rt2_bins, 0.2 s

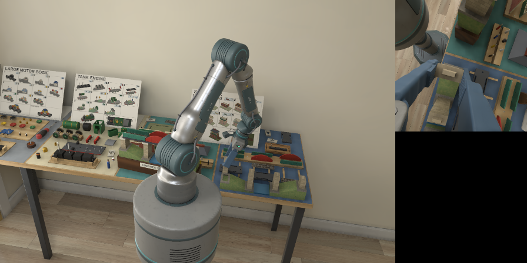R 284 -293 141, 12 33 -94, 93 -36 -1, 47. Base. Camera -990 198 1102, 83 -22 -52, -23 -97 5

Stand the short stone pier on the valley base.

0 127 126 110 128 128 126 149 128 128 128
